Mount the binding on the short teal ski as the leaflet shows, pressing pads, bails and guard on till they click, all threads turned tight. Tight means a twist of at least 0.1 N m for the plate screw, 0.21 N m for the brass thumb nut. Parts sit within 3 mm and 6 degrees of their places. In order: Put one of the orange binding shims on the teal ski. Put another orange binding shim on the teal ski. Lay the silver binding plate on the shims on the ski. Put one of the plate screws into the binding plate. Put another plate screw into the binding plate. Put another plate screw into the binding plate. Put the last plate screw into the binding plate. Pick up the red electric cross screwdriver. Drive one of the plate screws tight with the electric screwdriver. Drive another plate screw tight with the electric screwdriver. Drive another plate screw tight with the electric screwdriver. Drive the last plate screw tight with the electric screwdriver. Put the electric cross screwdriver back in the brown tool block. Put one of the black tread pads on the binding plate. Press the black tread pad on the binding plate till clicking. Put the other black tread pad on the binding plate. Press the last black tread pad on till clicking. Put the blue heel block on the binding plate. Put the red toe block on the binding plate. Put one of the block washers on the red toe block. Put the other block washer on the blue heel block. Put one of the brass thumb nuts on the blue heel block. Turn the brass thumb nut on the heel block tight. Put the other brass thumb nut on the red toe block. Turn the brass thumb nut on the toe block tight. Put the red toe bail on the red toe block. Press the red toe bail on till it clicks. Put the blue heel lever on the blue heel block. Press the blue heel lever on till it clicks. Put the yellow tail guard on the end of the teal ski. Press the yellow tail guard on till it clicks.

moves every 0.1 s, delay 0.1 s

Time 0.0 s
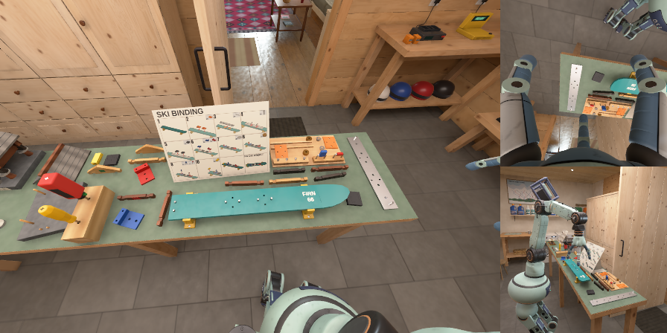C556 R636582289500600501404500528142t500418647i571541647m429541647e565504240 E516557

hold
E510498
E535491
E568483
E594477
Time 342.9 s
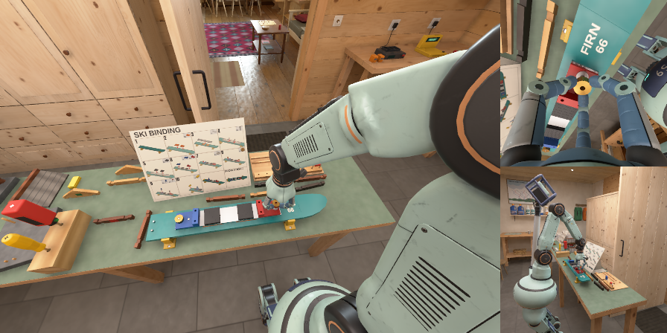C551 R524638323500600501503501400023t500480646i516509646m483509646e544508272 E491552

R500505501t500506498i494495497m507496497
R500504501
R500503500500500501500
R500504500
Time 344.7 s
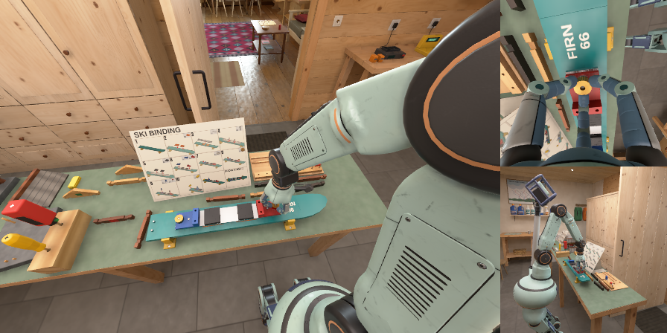C551 R523642324500600501440501420022t500480646i516508646m483510646e543509275 E491552

R500500500500559500500t500510496i489493494m510492495
R500500500500559500500
R500500500500558500500
R500500500500558500500
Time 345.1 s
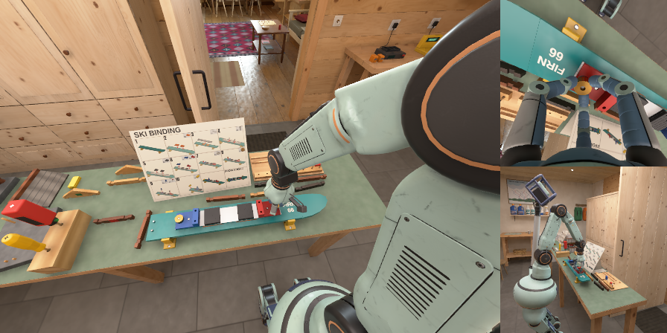C551 R523642324500600500400500495022t500481646i516508646m483510646e543509275 E491552

R500500500500560500500
R500500500500560500500
R501500500500559500500
R501500500500559500500
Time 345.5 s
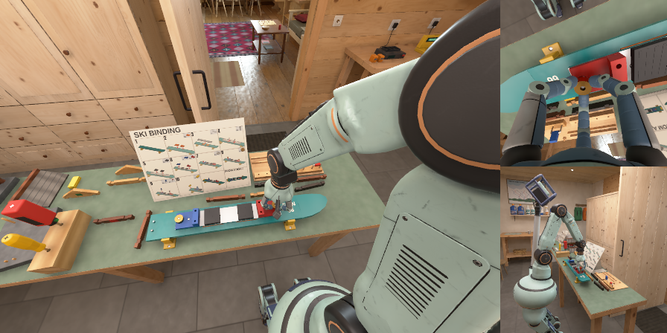C551 R523642324501600500432500573022t500481646i516508646m483510646e543510276 E491552

R501500500500559500500
R501500500500560500500
R501500500500559500500
R501500500500559500500
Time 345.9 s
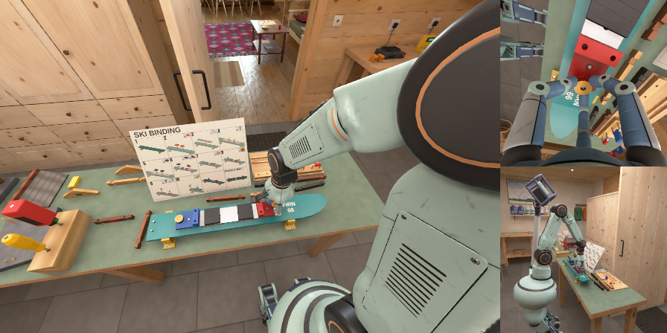C551 R523642324500600499513501599022t500481646i516508646m484510646e543510276 E491552

R501500499500559499500
R501500499500559499500
R501500499500558500500
R501500499500558500500
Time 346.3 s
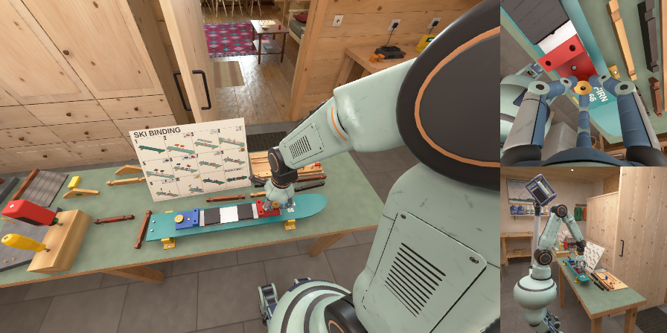C551 R523642324500600499585501553022t500481646i517508646m484510646e543510276 E491552

R501500499500559500500i488494494m508491495
R500500499501560500500
R500500499501559500500
R500500499500559500500
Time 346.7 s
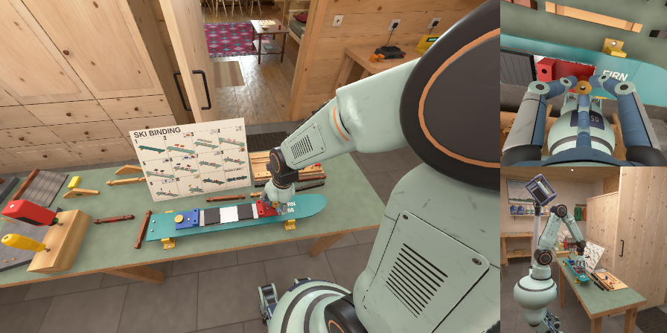C551 R523642324499600500595501469022t500481646i516508646m484510646e543510276 E491552

R500500499500555500500t500507497i491496496m506493496
R500500499500534499500t500503499i497499499m502498499
R500500499500513500500t500499500i501501500m499501500
R500500500t500497500i503502500m498502500
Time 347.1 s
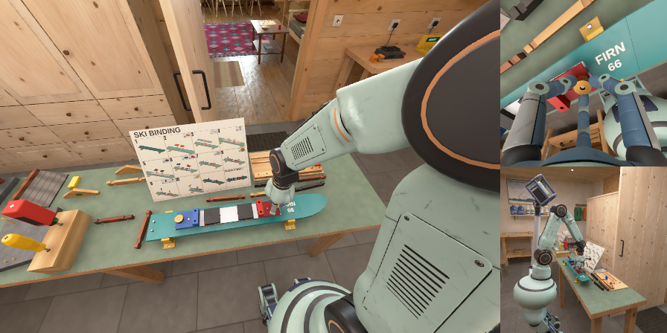C551 R524642324499600500558501419023t500480646i517508646m483510646e543510275 E491552

Rt500495500i504503500m496502500
Rt500495500i505504500m495503500
Rm496502500
hold
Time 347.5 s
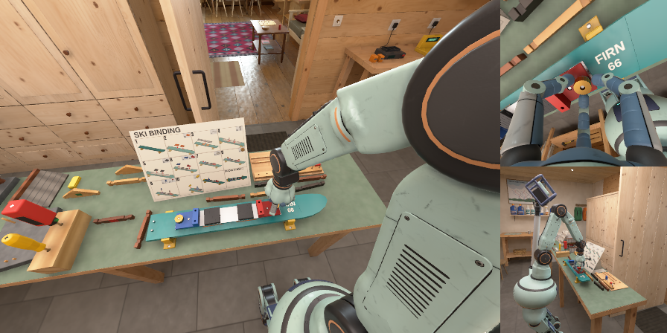C551 R524642324499600500558501419034t500475647i521512646m479513646e543510275 E491552

R500500500500496500500
R499500500500477499500
R499500500500457499500
R499500500500447499500
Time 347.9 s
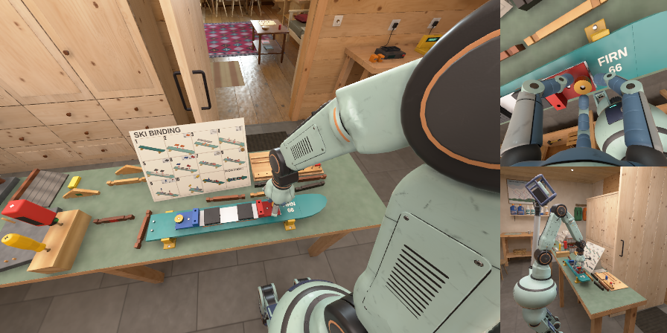C551 R523642324500600500575500434037t500474647i523513647m478513646e543510276 E491552

R500500500499444500500
R500500500499444500500
R500500500500444500500
R500500500500444500500
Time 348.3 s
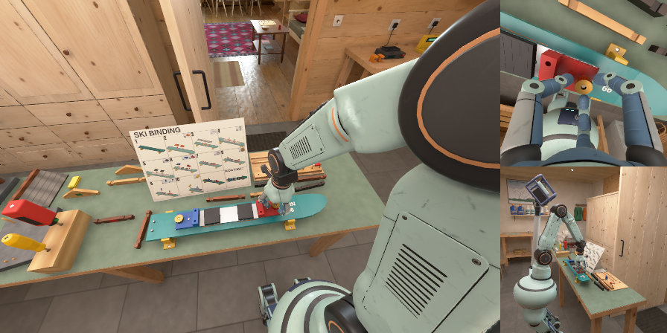C551 R523642324500600500600500510037t500474647i523513647m478513646e543510276 E491552

R500500500500444500500
R500500500499444500500
R500500500499444500500
R500500501500445501500
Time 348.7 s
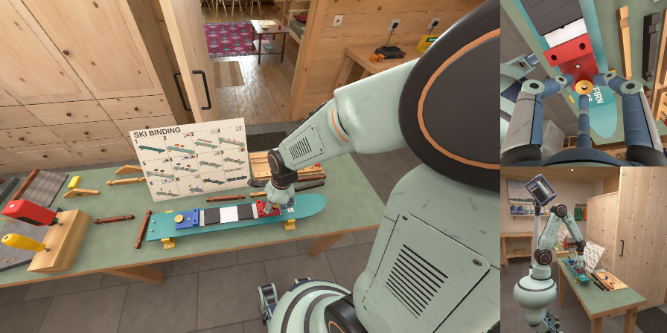C551 R523642324501600500560500580037t500474647i523513647m478513646e543510276 E491552

R500500500500444501500
R500500500500445500500
R500500500500444500500
R500500500499445500500
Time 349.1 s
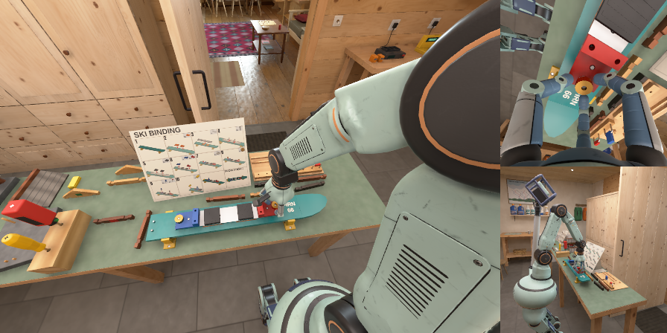C551 R523642324500600500481500598037t500474647i523513647m478513646e543510276 E491552

R500500500500444500500
R500500500500444500500
R500500500500445500500
R500500500500445500500
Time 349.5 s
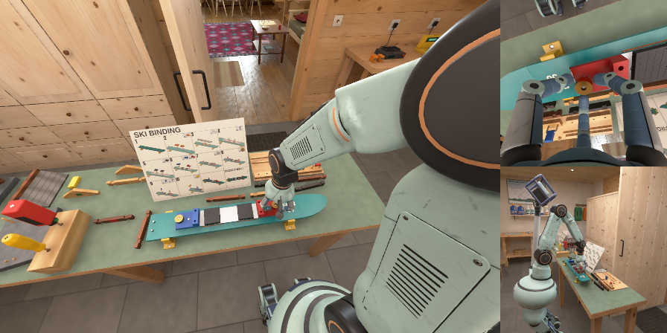C551 R523642324500600500415500552037t500474647i523513647m478513646e543510276 E491552

R500500500500445500500
R500500500500445499500
R500500500500444500500
R500500500500444500500
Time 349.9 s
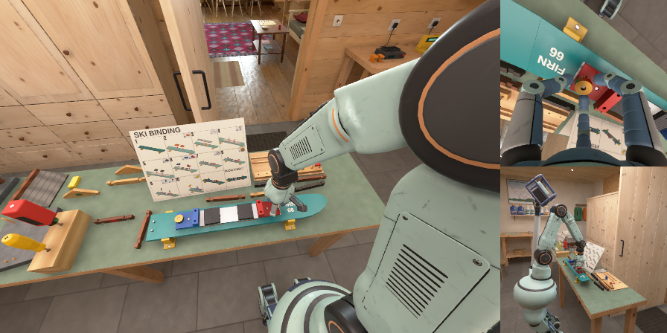C551 R523642324500600500404500473037t500474647i523513647m478513646e543510276 E491552

R500500500500445500500
R500500500500445500500
R500500500500445500500t500505500i496498500m503498500
R500500500500444500500
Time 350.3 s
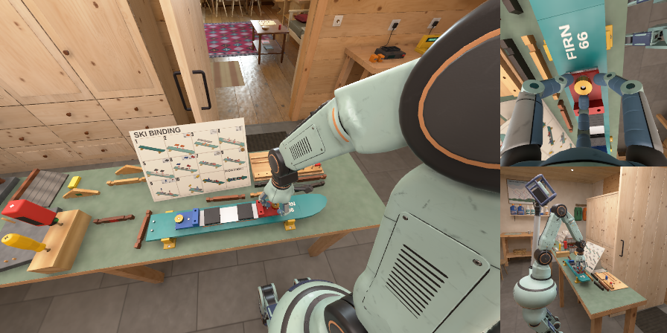C551 R523642324500600500455500411037t500474647i523513647m478513646e543510276 E491552

R500500500500448500500t500505500i496498500
R500500500500467500500t500505500i496498500m503498500
R500500500500488500500t500505500i496498500m503498500
Rt500500499i496498500m503498501
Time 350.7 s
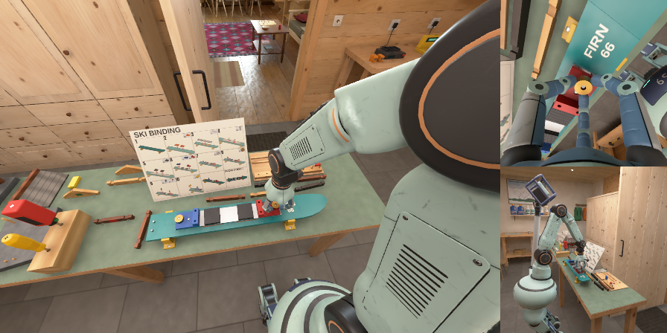C551 R523642324500600500513500401026t500479647i518510647m481511646e543510276 E491552

Ri499500500m503498501
Rt500503499i498499499m501500500
Rt500508498i494496497m505497497
R500500500500504500500t500510497i490494495m508496495
R500500500500523500500m508495495
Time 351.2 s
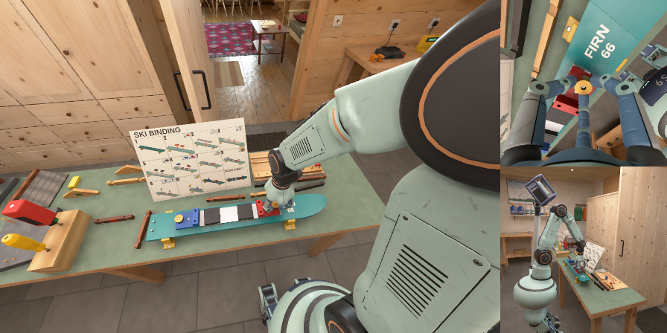C551 R523642324500600500513500401023t500480647i517510647m483510647e543510276 E491552

R500500500500544500500m507495496
R500500500500554500500
R500500500500555500500t500509497i489495495m508494496
R500500500500555500500t500510496i488495494m509493495
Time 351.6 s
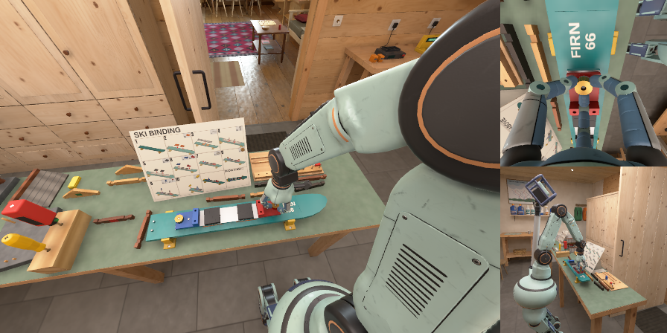C551 R523642324500600500451500413022t500481647i517509646m484510646e543510276 E491552

R500500500500555500500t500511496i487494494m510492495
R500500500500555499500m510492494
R499499500500556499500t500510496
R499500500500556500500
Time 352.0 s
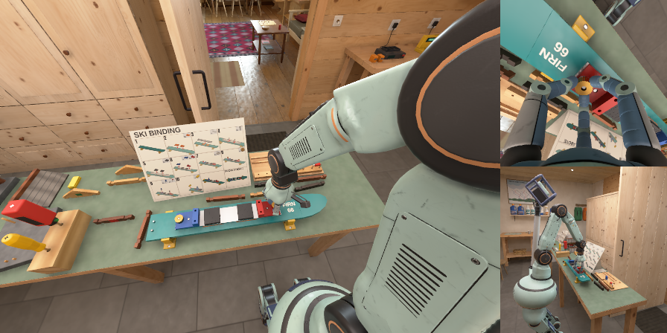C551 R523642324501600500403501475022t500482647i516509646m484510646e543510276 E491552

R500500500501556500500
R500500500501556500500
R500500501500556500500
R500500501500555501500
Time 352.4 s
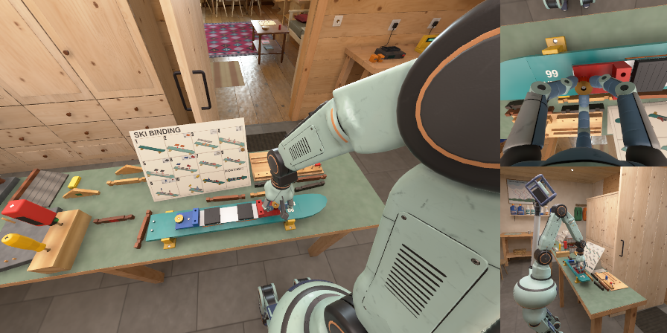C551 R523642324501600500417501555022t500482647i516509646m484510646e543510276 E491552

R500500501500556500500
R500500500500555500500
R500500500501556500500
R501500500501555500500
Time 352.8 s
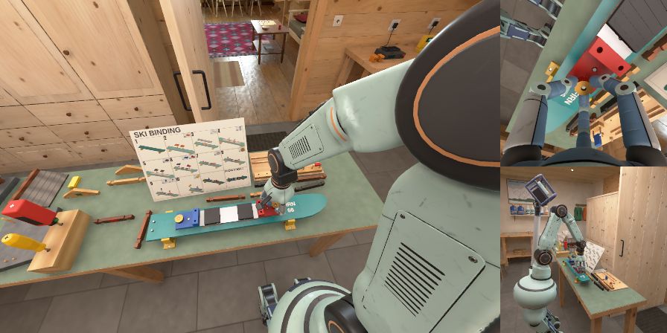C551 R523642324500600499484501599022t500482647i516509646m484510646e543510276 E491552

R501500500500556500500
R501500500500556500500
R501500500500555500500
R501500500500555499500i487495494m510491494
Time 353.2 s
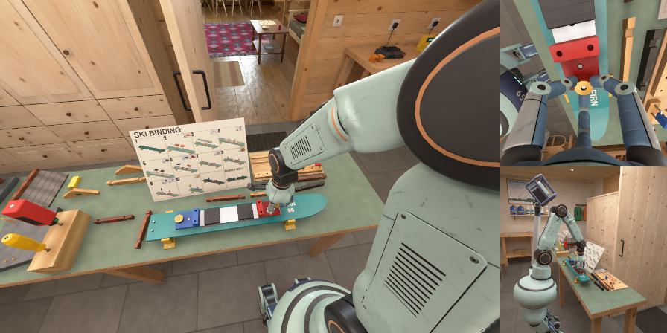C551 R523643324500600499562501578022t500482647i516509646m484510646e543510276 E491552

R501500500500556499500
R500500500501556500500
R501500499501555500500
R501500499500555500500
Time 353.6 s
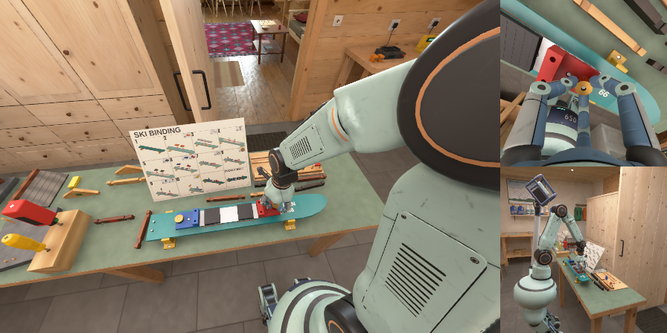C551 R523643324499600500600501507022t500482647i516509646m484510646e543510276 E491552

R500500499500555499500
R500500499500555499500
R500500499500552500500t500508497i490496496m508493496
R500500499500533500500t500503499i497499499m503498499
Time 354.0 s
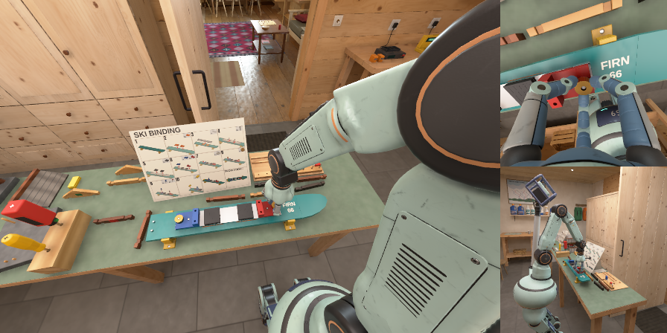C551 R523643324500600500573500432022t500481647i516509646m484510646e543510276 E491552

R500500499500512500500t500499500i501501500m499501500
Rt500497500i503502500m497501500
R500500500t500495500i504503500m495502500
R500500500t500493499i505504499m494503500
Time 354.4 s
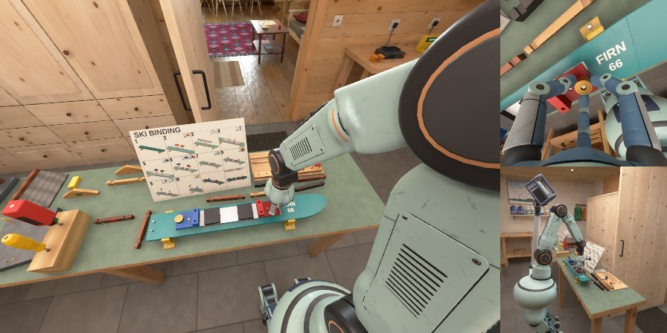C551 R523643324500600500558500419027t500479647i519510647m482511646e543510276 E491552

Ri504502500m497502500
Rt500498499
R500500500500496500500
R500500500500477500500t500501500
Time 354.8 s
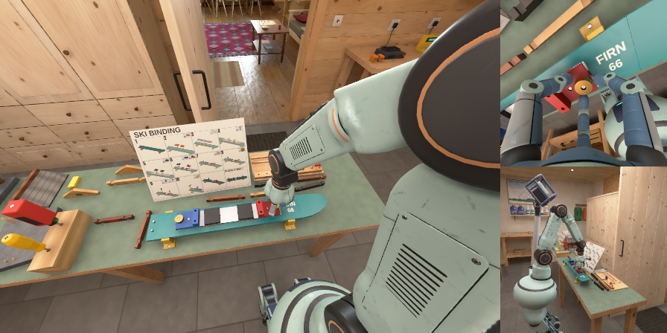C551 R523643324500600500559500419037t500473646i523513647m478513646e543510276 E491552

R500500500499456500500
R500500500499446500500
R500500500500444500500
R500500500500445500500
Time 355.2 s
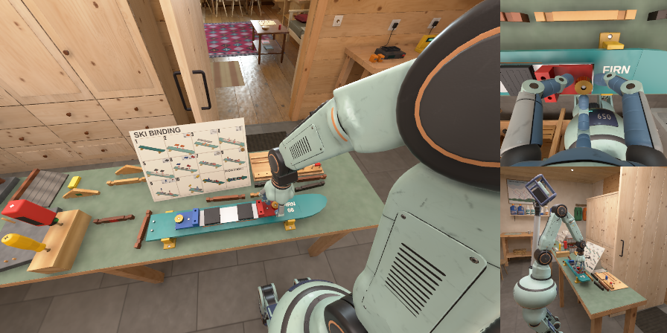C551 R523643324500600500596500471036t500474646i523513647m478513646e543510276 E491552

R500500500500445500500
R500500500500445500500
R500500500500445500500
R500500500499444500500
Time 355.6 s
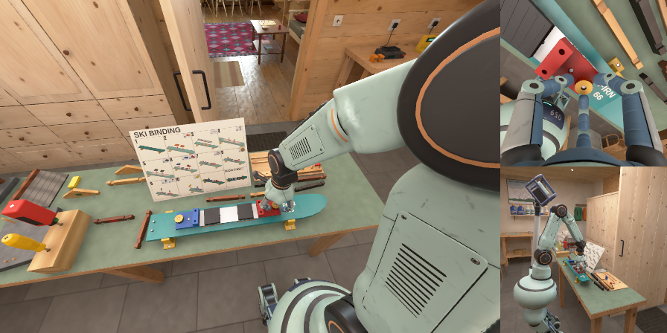C551 R523643324500600500587500550036t500474646i523513647m478513646e543510276 E491552

R500500500499444500500
R500500501500445500500
R500500500500445500500
R500500500499444500500
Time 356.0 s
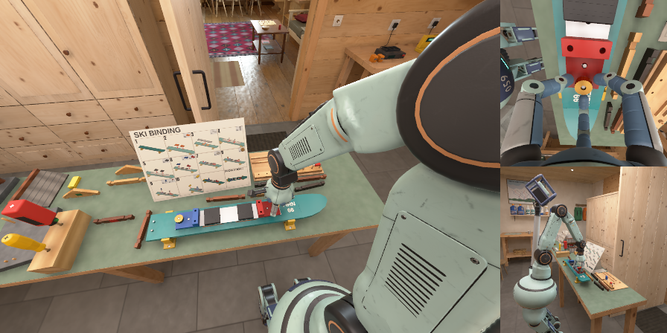C551 R523643324500600500521500598036t500474646i523513647m478513646e543510276 E491552

R500500500499444500500
R500500500500444501500
R500500500500445501500
R500500500500445500500
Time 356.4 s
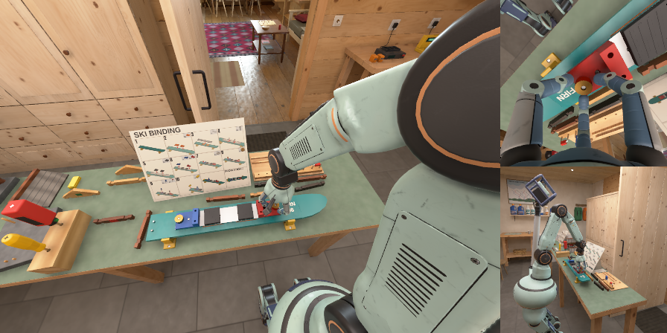C551 R523643324500600500442500582036t500474646i523513647m478513646e543510276 E491552

R500500500500444499500
R500500500500444500500
R500500500499444500500
R500500500500444500500
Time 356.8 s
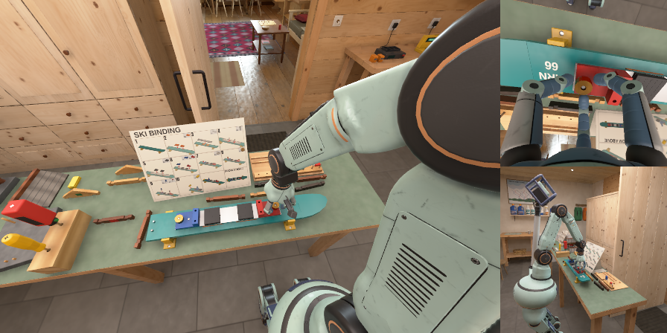C551 R523643324500600500401500512036t500474646i523513647m478513646e543510276 E491552

R500500500500445500500
R500500500500445500500
R500500500500444500500
R500500500500444500500
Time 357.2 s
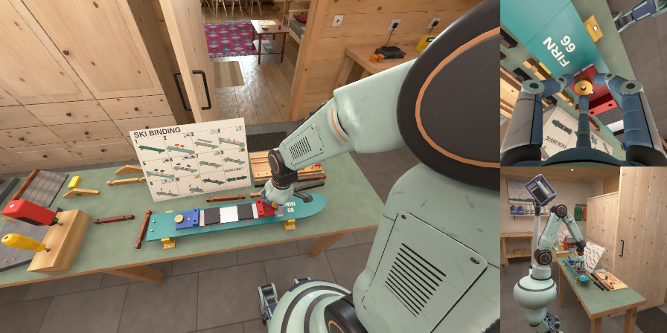C551 R523643324500600500424500436036t500474646i523513647m478513646e543510276 E491552

R500500500500444500500t500504500i496498500m503498500
R500500500500444500500
R500500500500448500500t500504500i495498500m503498500
R500500500500468500500t500504500i495498500m504498500
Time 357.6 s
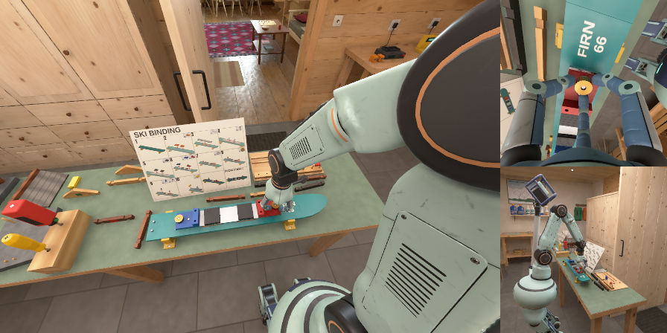C551 R523643324500600500496500400030t500477646i520511647m480512646e543510276 E491552

R500500500500488500500t500504500i496497500
Rt500504500i496497500m504498500
Rt500501500i498498499m501499500
Rt500504498i493496496m506496497
Rt500508496i489493494m511494494
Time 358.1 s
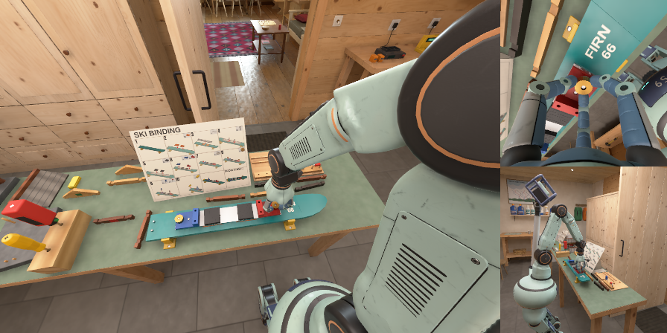C551 R523643324500600500515500401024t500480647i517510647m482510647e543510276 E491552

R500500500500504500500t500510495i488493493m512493493
R500500500500523500500t500509496m511494494
R500499500500544500500m511494495
R500499500500553500500
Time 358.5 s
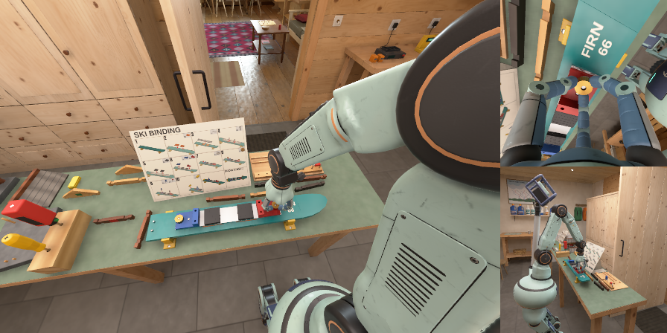C551 R523643324500600500492500400022t500481646i516509646m483509646e543510276 E491552

R500499500500555500500
R500499500500555500500
R500499500500556500500
R500499500500556500500
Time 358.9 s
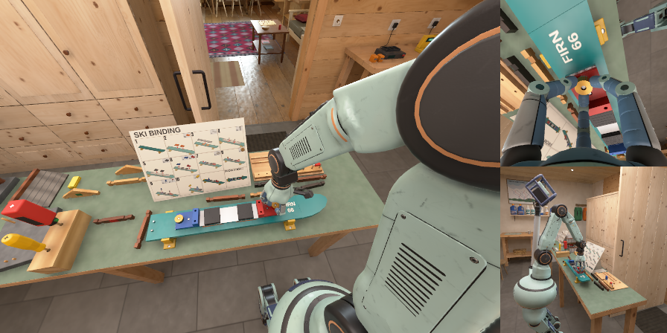C551 R523643324500600500422500438022t500481646i516509646m484510646e543510276 E491552

R500499500500556500500
R500500500500555500500
R500500500500555499500
R500499500500556499500
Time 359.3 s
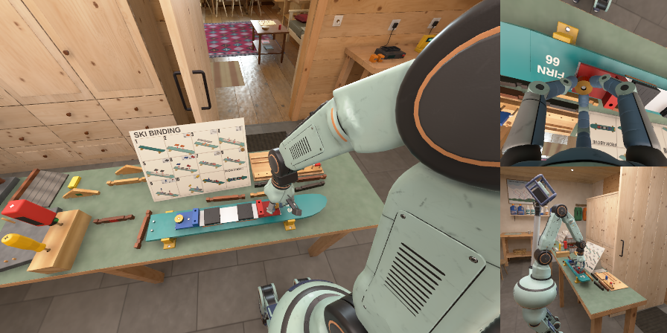C551 R523643324500600500401500516022t500481646i516509646m484510646e543510276 E491552

R500499500500556500500
R500499500501556500500
R500500500501555500500
R500500500500556500500
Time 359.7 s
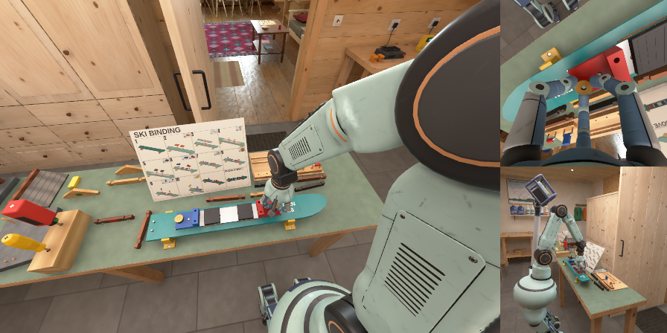C551 R523643324501600500445500583022t500481646i516509646m484510646e542510276 E491552

R500499500500556500500
R500499500500556500500
R500500500501555500500
R500500500501556500500
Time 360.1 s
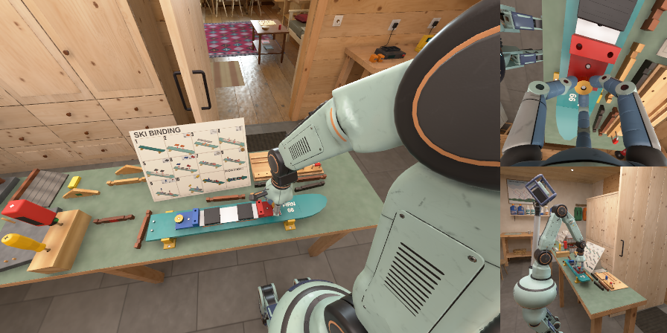C551 R523643324500600500525500597022t500481646i516509646m484510646e542510276 E491552

R500499500500556500500
R500499500500556500500
R500500500501555500500
R500500500501556500500
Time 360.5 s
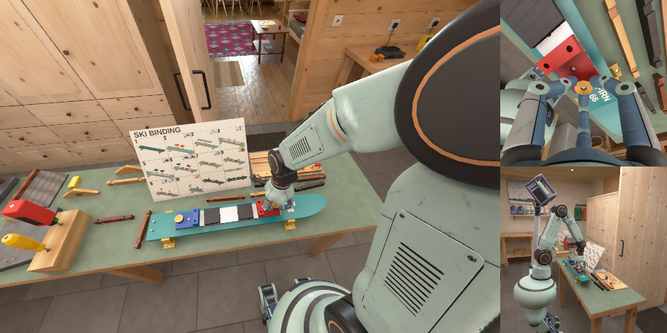C551 R523643324500600500588500547022t500481646i516509646m484510646e543510276 E491552

R500499500500555500500i488495494
R500499501500555500500
R500500500500555500500
R500500500501556500500
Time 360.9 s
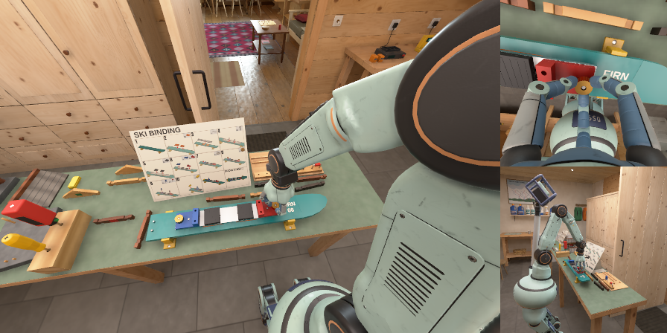C551 R523643324500600500594500467022t500481646i516510646m483510646e543510276 E491552

R500499500500552499500t500506497i491495496m508495496
R500499500500533500500t500502499i497498499m503498499
Rt500499500i501501500m499501500
Rt500497500i502502500m497502500
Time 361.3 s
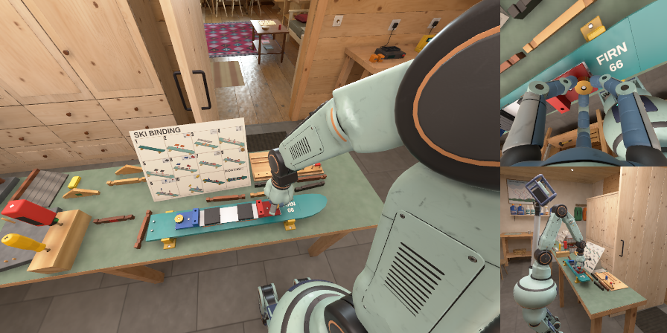C551 R523643324500600500559500419023t500480646i517510647m483510646e543510276 E491552

Rt500495500i504503500m496502500
hold
Ri503502500m497501500
Ri502501500m498501500
